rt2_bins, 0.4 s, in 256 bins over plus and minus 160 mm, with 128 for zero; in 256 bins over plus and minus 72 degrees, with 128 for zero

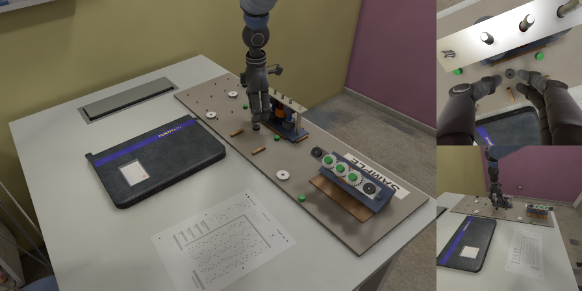R 647 -670 75, -2 -2 -100, -89 -46 3, 27, tips 0 -25 176, 15 24 178, -15 24 178. Base. Camera -230 -836 705, 72 25 -65, 27 -96 -7

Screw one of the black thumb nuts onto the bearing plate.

0 128 129 121 128 128 130 209 128 128 128 128 128 128 128 128 128 128 128 128
